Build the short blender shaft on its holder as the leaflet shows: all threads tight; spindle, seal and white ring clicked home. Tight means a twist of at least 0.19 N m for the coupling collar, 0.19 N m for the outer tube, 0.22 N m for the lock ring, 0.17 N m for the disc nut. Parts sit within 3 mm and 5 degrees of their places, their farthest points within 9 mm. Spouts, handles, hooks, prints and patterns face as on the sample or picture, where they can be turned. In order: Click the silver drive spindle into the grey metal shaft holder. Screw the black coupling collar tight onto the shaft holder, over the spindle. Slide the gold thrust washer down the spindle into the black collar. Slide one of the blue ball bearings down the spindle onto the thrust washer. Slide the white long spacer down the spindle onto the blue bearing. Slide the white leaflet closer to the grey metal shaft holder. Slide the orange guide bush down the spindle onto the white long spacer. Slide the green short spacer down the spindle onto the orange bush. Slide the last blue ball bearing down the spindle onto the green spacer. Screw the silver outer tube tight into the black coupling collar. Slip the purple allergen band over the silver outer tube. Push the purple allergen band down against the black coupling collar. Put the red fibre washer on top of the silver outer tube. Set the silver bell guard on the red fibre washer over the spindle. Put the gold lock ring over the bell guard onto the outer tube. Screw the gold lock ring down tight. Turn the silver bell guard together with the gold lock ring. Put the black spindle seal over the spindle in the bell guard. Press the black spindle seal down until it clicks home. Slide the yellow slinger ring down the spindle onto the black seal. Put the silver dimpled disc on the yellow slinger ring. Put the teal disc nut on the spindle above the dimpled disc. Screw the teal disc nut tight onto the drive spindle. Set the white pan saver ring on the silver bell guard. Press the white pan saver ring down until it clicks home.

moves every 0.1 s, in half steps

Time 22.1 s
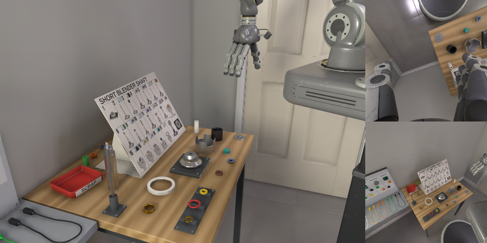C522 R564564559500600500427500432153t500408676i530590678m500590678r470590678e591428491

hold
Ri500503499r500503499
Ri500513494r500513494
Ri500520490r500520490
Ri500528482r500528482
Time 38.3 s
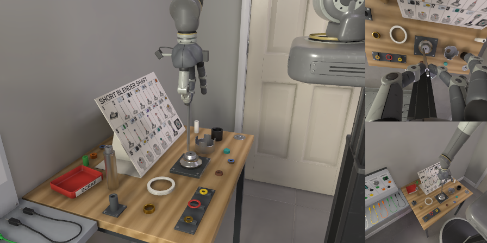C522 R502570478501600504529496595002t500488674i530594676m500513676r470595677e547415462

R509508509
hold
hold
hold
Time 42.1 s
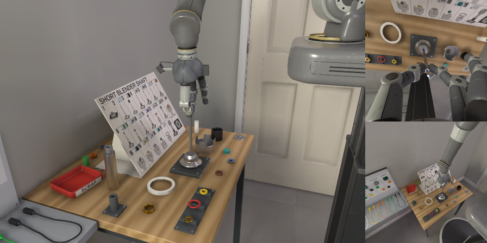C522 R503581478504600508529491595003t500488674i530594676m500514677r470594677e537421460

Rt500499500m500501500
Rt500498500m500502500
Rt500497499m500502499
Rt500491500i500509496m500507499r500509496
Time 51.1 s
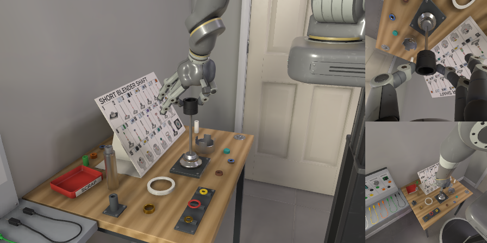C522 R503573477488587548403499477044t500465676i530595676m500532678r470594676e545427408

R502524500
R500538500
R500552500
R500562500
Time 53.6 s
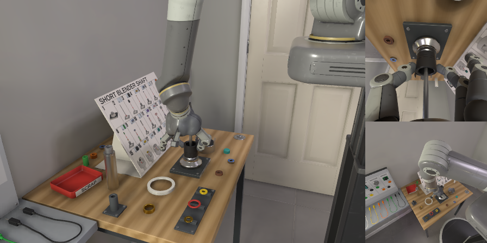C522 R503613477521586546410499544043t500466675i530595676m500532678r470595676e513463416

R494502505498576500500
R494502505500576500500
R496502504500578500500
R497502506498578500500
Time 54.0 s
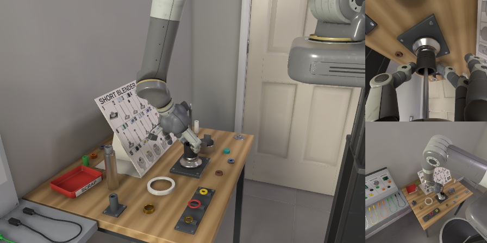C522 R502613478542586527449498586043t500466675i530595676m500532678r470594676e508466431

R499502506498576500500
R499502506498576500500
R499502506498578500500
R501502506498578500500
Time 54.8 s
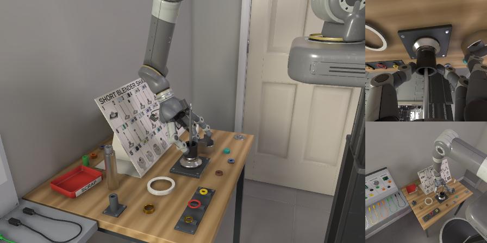C522 R502613479541586472559498581043t500466675i530595676m500532677r470594676e505469459

R505500506500578500500
R504502504500576502500e515484555
R506502503500576502500
R506500501500576500500
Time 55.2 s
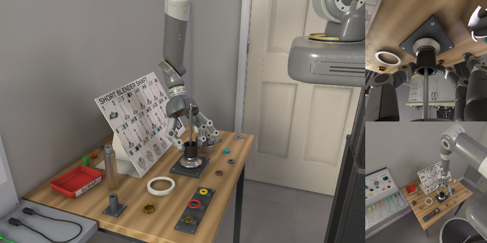C522 R503613480518587454594499535043t500466675i530595676m500532677r470594676e508465471

R506500501500574500500
R506502499500576500500
R506502499500576500500
R506500499500574502500
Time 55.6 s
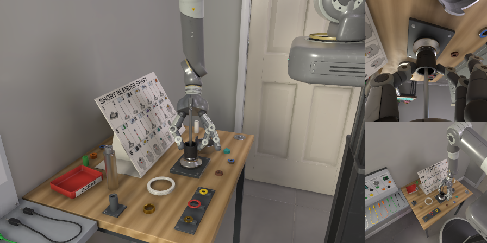C522 R503614480490587451597498477043t500466675i530595676m500532677r470594676e512461479

R506500497500574502500
R506502495500576500500
R504502496500576500500
R504500496500574500500
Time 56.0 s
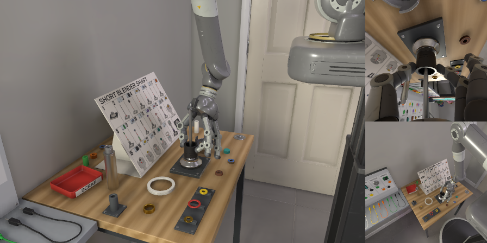C522 R504614479465587465569498427043t500466675i530595676m500532677r470594676e514458482

R503500494500574500500
R501502494502574500500
R501502494502574500500
R499500494500576500500
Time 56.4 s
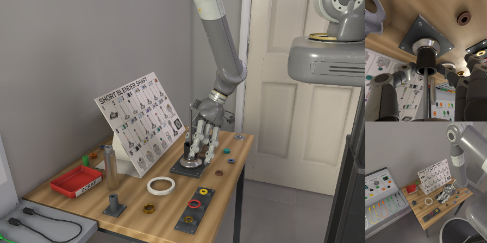C522 R504614479453587486526498403043t500466675i530595676m500532677r470594676e511459474

R499502494500572500500
R500500496502550500500
R500500496502526500500
R500502498500516500500
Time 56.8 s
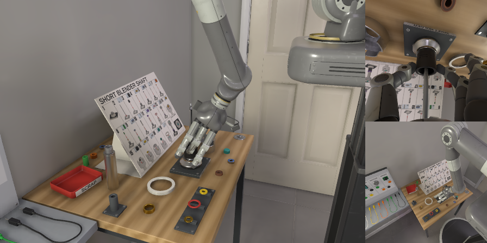C522 R504614478451587509479499402043t500466675i530595676m500532678r470594676e509459465

R500500498500516500500
R500500498502516500500
R500502498502514500500e496506472
R500500498500514500500e494506456
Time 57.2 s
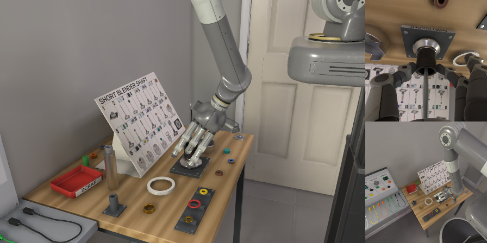C522 R504614478453587515468499405043t500466675i530595676m500532678r470594676e509459461

R500502498500514500500e490508431
R500502498500516500500e491516392
R500502498500516500500e496526362
R500502498502516500500e505534349
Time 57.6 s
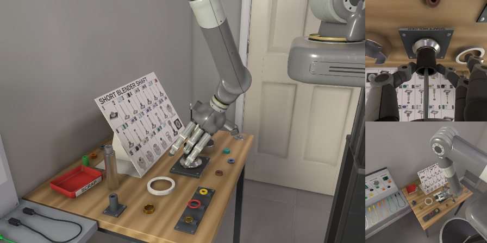C522 R504614478455587520456498410043t500466675i530595676m500532678r470594676e507462440

R500502498502516498500e516534356
R498502498502518498500e525536369
R498500498502518500500e528534387
Re521526424
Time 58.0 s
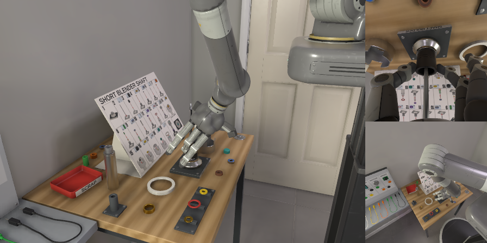C522 R504614478458587526444498417043t500466675i530595676m500532678r470594676e512469414

R498500498502504500500
hold
hold
hold
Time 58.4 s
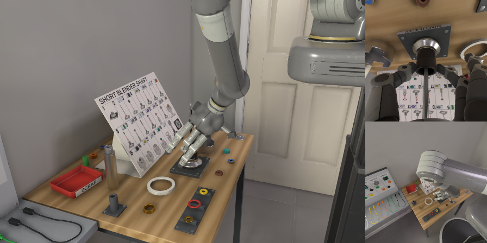C522 R504614478459587528443499418043t500466675i530595676m500532678r470594676e513470410

hold
hold
R498500498
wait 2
Rt500508498m500487497
R498500498500496500500t500501500m500498500
R500500500500482500500t500499500m500501500
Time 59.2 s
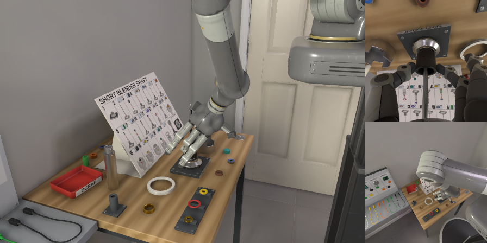C522 R504614478458587527444499417044t500465676i530595676m500532678r470594676e513470409

R500500502500466500500t500498500m500503500
R501502506500448500500t500498500m500504500
R501502506498434500500t500495500i500505497m500506500r500506498e474554528
R501500506498430500500t500495500i500517491r500515492
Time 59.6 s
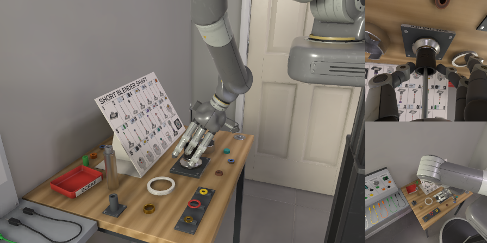C522 R504614478452587510478499403051t500462676i530596676m500536678r470596676e509478413

R501500506498430502500t500496500i500523486r500517491
R501500508498430502500t500498500r500516490e475544554
R501500508498428500500i500513490r500515490
R499500506498428500500i500509493r500512491
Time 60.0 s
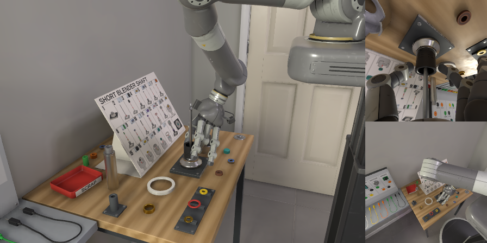C522 R504614478453587483531498405057t500459676i530618663m500539678r470616664e504487424

R497500506500428500500i500506495r500508493
R497500508500430500500i500503497r500504496e491506553
R497498506498430500500e492500547
R494498505498430500500i500501499r500505496
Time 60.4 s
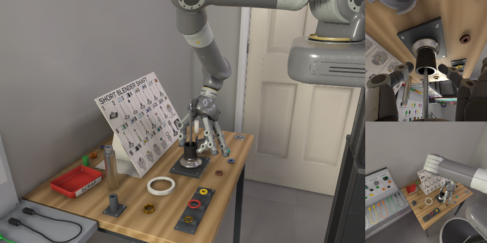C522 R504614479469587461576498435057t500459676i530623658m500539678r470620661e502488436

R492500505498430500500
R494500503500430500500
R494500501500430500500r500501499e499500508
R494500499500430498500
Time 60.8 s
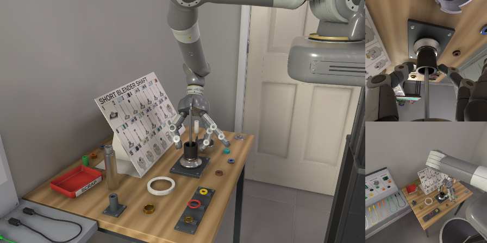C522 R503614480493587450599499484057t500459676i530624657m500539678r470625657e501487441

R496500498500432498500
R496500500500444500500
R496500500500458500500t500504500m500496500
R498498498500478500500t500505500m500495500e501504490
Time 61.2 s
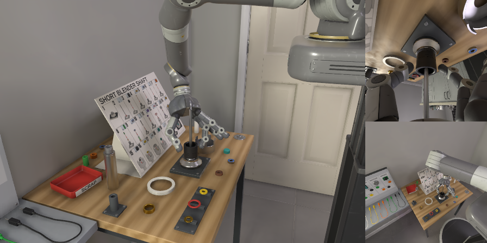C522 R503614480516586452596498528057t500459676i530624657m500539678r470625657e501487441

hold
R502500500500500500500t500505500m500495500
Rt500505500m500495500
Rt500505500
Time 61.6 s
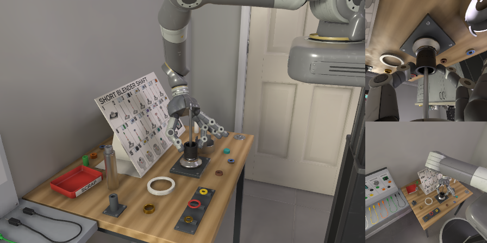C522 R503614480517586453595498531046t500464676i530624657m500533678r470625657e501487440

Rt500502499
Rt500507498i500495504m500489497r500496504
R500500500t500512497i500493506m500481494r500493506
Rt500513497i500493506m500479494r500493506
Rt500514497i500492506m500479494r500492506
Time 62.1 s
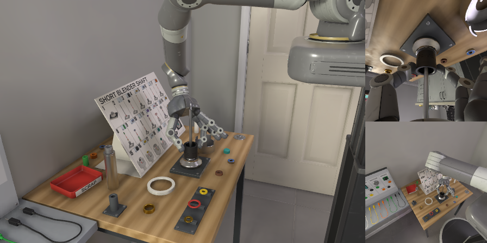C522 R503614479517586453595498531043t500466675i530619662m500532678r470619662e501488440

Ri500492506r500492506
Ri500492506r500492506
Ri500492505r500492505
Ri500492505r500492505
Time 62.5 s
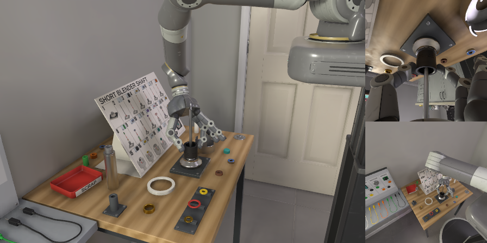C522 R503614479517586453595498530043t500466676i530610669m500532678r470610668e501487440

Ri500492505r500493505
Ri500492505r500492504
Rr500495503
Ri500497502r500500499
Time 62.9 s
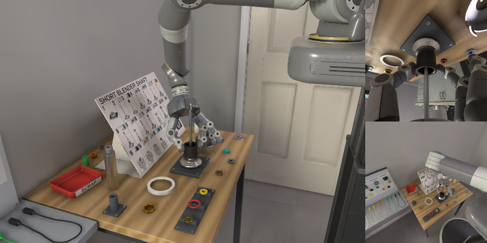C522 R503614479517586453595498530043t500466676i530600674m500532678r470601674e501487440

Ri500499500r500498501
hold
Rr500495502
Ri500498501r500497501
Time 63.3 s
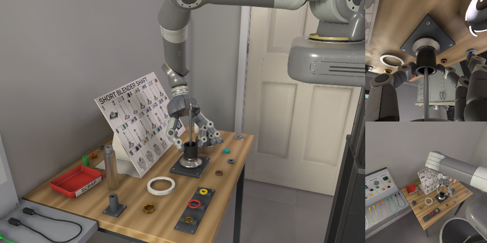C522 R503614479517586453595498530043t500466676i530599675m500532678r470598675e501487440

R502500502500508500500
R504500502500524500500i500497501r500497501
R504500502500544500500
R506500501500560500500
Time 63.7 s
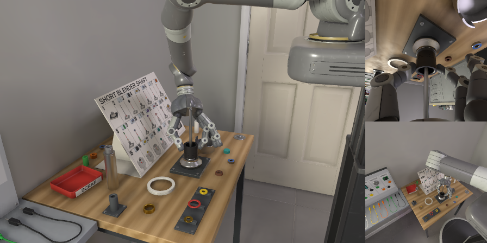C522 R503614480505586450600498506043t500466676i530596676m500532678r470595676e501487441

R506500499500568500500i500499500e500502498
R506500499500570500500
R506500497500570500500
R506500497500570500500
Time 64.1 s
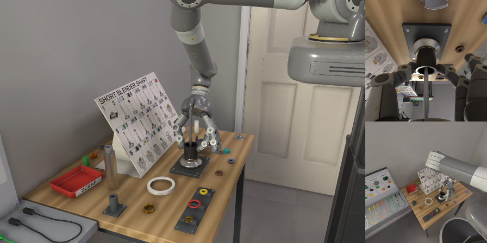C522 R503614479478586455589498454043t500466676i530595676m500532678r470594676e501487440

R506500495500570500500e503508468
R506500495500568500500
R506500495500568500500
R503500494500570500500
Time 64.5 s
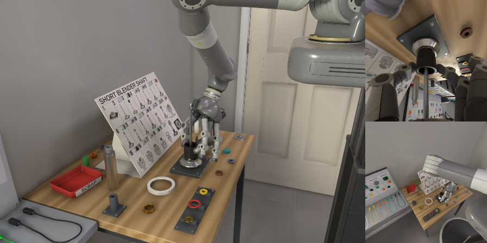C522 R504614479458586472553498415043t500466676i530595676m500532678r470594676e502488433

R503500494500570498500e514498433
R501500494500570498500
R501500492500568500500
R499500492500570500500
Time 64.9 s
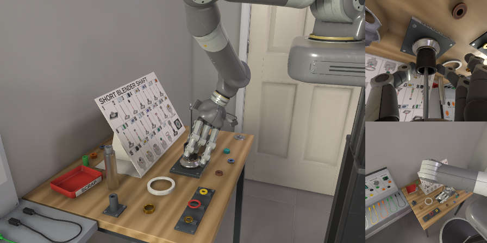C522 R504614479450587497502498400043t500466676i530595676m500532678r470594676e506486419

R499500492502570500500e529454441
R497500492502570500500e530448451
R497500492500562500500e525448466
R497500494500550498500e520454480
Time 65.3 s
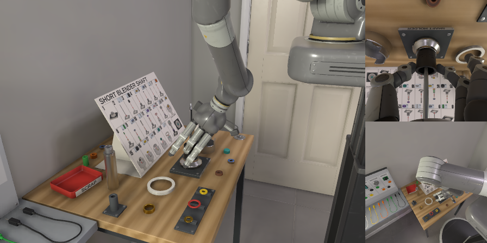C522 R504614478455586522454498411043t500466676i530595676m500532678r470594676e512476410

R498500496500532498500
hold
R498498498500502500500
hold
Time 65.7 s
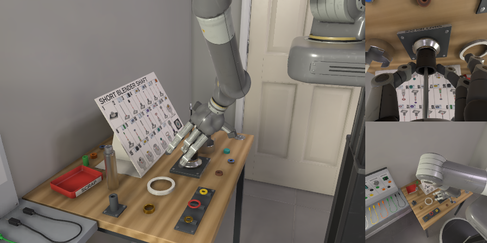C522 R504614478457587526445498417043t500466676i530595676m500532678r470594676e513472408

R500500498
Rt500507498m500489497
R498498498t500501500m500500501
Rt500499500m500502500
Rt500498500m500503500
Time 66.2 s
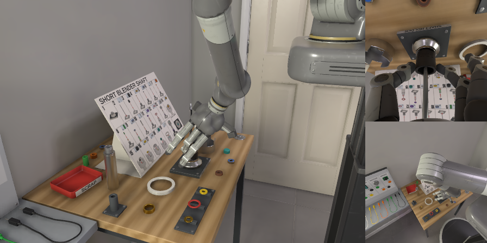C522 R504614478457587526445498417047t500464676i530595676m500533678r470594676e513472408

Rt500497500m500504500
Rt500495500i500509496m500505500r500509496
Rt500495500i500519490m500505500r500517491
Ri500520488r500517491
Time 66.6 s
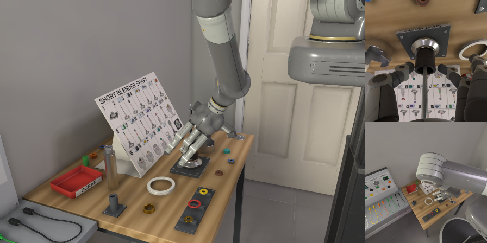C522 R504614477457587526445498417056t500459676i530607670m500538678r470605671e513472408

Rt500498500i500516489r500516489
Ri500513490r500515489
R502500502500490500500i500509493r500512491
R502500502500474500500i500506495e492524503
